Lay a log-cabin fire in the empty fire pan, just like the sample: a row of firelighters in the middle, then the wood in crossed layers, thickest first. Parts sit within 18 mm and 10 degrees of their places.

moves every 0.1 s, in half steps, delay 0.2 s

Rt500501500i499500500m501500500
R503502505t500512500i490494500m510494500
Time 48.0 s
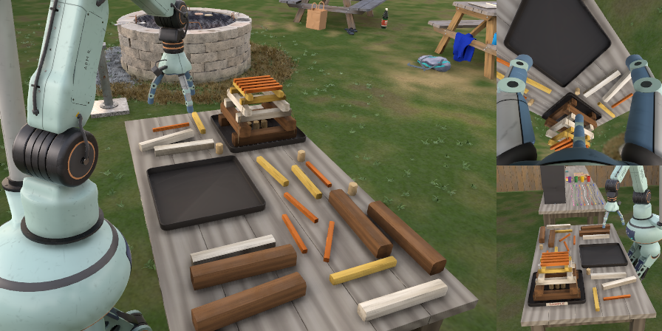C531 R447614538500600500444500583142t500418647i571541647m429541647e424515463

R507504514
R515508531t500510499i491495499m509495499
R524512550t500507499i491495499m509495499
R532516562500502500500t500506500i490495500m510495500
R533518564t500505500i490494500m510494500
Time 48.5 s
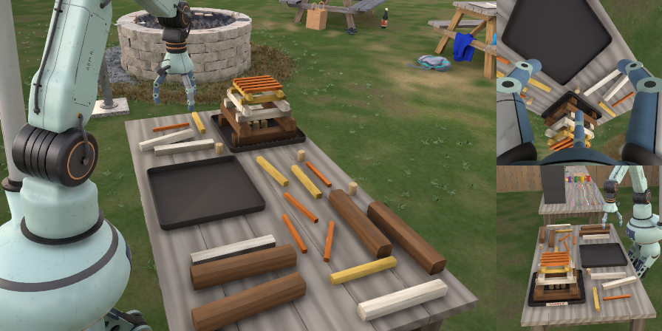C531 R450615544500600500444500583118t500433646i558533647m442533647e426518469

R526516552t500506500i489494500m511494500
R518510536t500507500i490494500m510494500
R508504517t500508500i490494500m510494500
Rt500509500i490494500m510494500
R499500502t500509500i490494500m510494500
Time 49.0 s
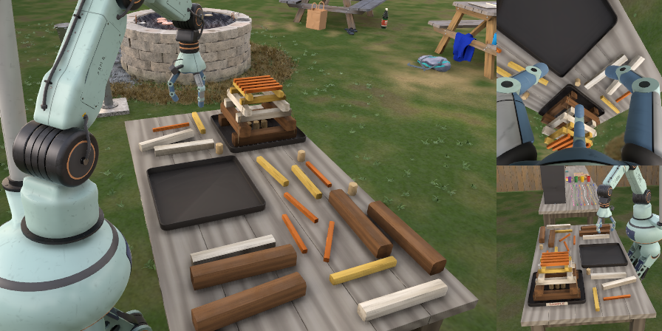C531 R456619556500600499445501583087t500443647i542524647m458524647e430526480

Rt500509500i490494500m510494500
Rt500511500i490494500m510494500
Rt500512500i494497500m506497500
R501506498t500512500i496497500m504497500
R499516498t500512500i496498500m504498500e501518498
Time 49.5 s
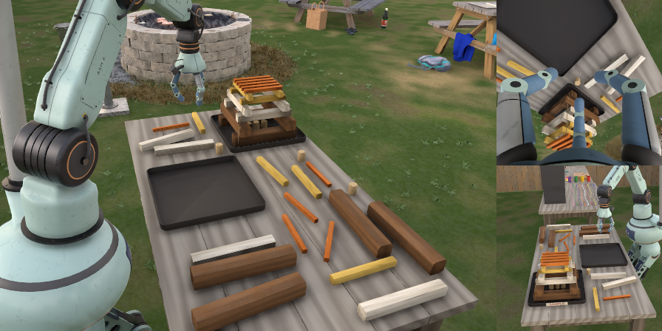C531 R456619556500600500445500583054t500459647i528516647m472516647e430526480

R498528499t500502500i495497499m505497499e499534498
R496538499t500509497i485491494m515491494e501548498
R498540499t500503499i498499499m502499499e501548498
R502552501t500509498i493496497m507496497e502552501
R502550501t500500502i507504503m493504503e502550501
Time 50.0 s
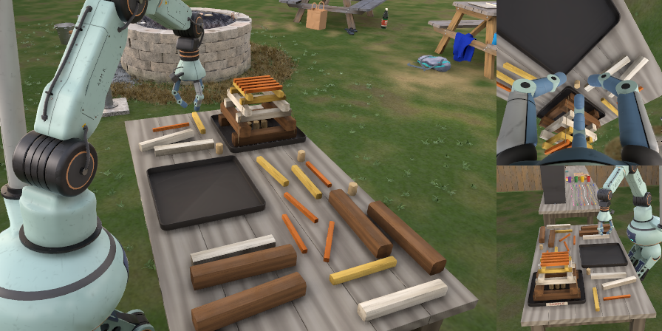C531 R456627556500600500445500583029t500472645i517510644m483510644e430535479

R502544501e500548500
R502540501e502544499
R502538501t500499500e502542501
R499540502e502542501
R499542502e502542501
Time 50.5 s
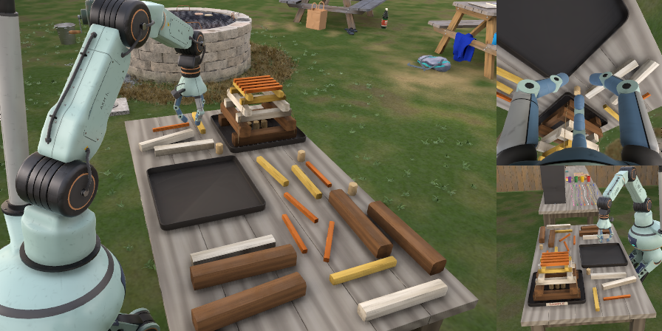C531 R456640556500600500445500583039t500473647i524514646m476514646e430547479

R500544500e504542501
R500542500e502540499
R500542500e504540499
R500542500e504540501
R502540501e504540499
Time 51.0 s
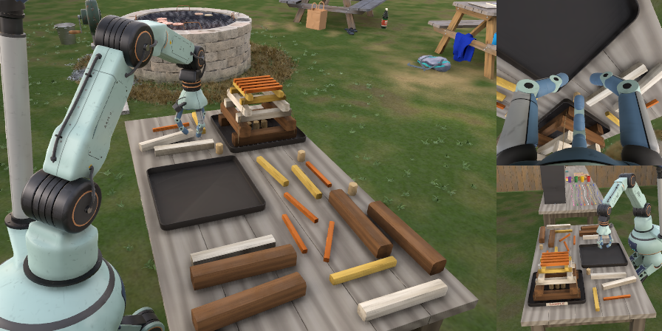C531 R456651556500600500445500583039t500472646i524514646m476514646e430558479

R502540501e504542499
R500544500e506544500
R500546500e506544500
R500540500e507542498
R500534500e505540495
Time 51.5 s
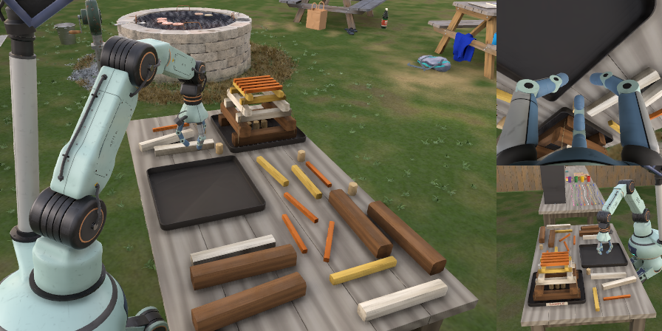C531 R456663556500600500445500583039t500472646i524514646m476514646e432570479

R500526500e505534495
R500514500e503520497
hold
hold
hold
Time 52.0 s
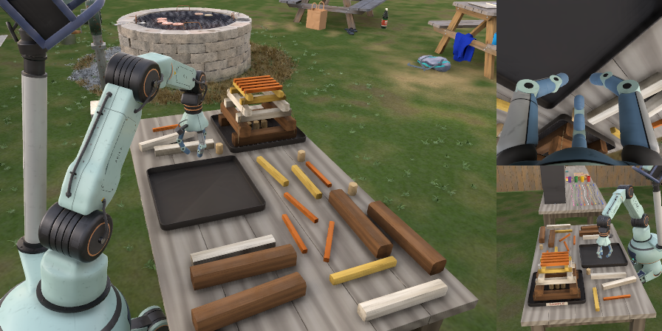C531 R456668556500600500445500583039t500472646i524514646m476514646e432577478

hold
hold
B502501500
B511505500
R500502500 B525512500
B538519501
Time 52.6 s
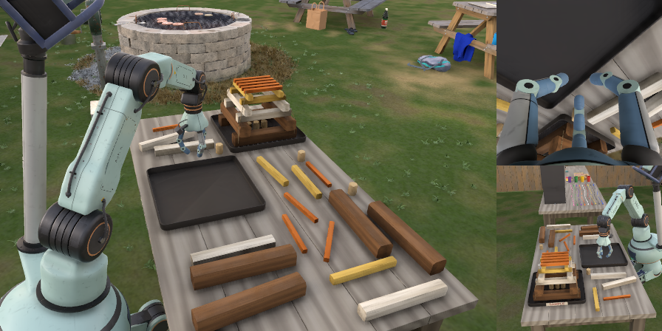C531 R456668557500600500445500583039t500472646i524514646m476514646e433577479

B547523501
B550524501
B548523500
B541520500
B531515500
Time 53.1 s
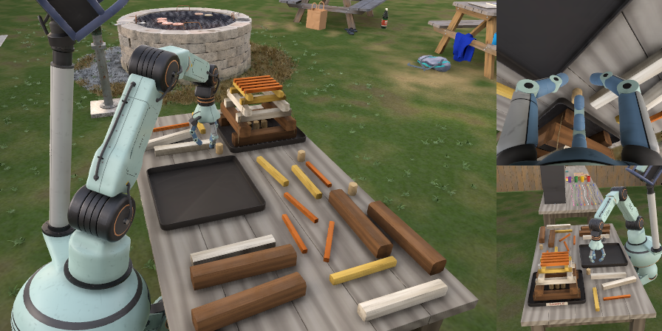C531 R469668579500600500445500583039t500472646i524514646m476514646e446577503

B517508500
hold
hold
hold
hold
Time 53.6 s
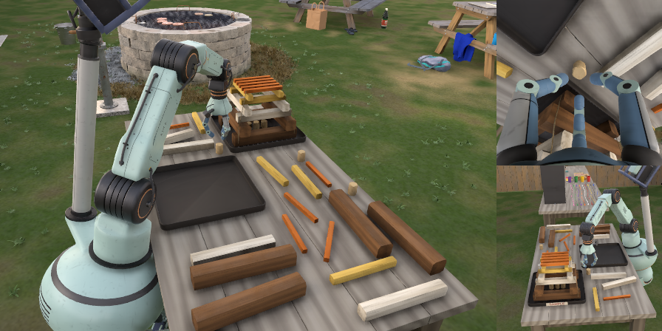C531 R475668590500600500445500583039t500472646i524514646m476514646e451577511

hold
hold
R500524500
R498550499500502500500
R500558500
